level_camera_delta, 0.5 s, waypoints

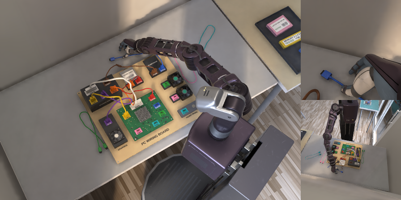R -84 1570 933, -46 86 -21, -41 0 91, 19, tips 13 17 105, 12 61 106, 6 36 63, -8 34 56, -18 33 50. Base. Camera 1583, 3 92 40, 100 -3 0

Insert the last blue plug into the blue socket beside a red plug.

R495486492496506510499t500500500i501500500m500500500r500500500l500500499 B500500500
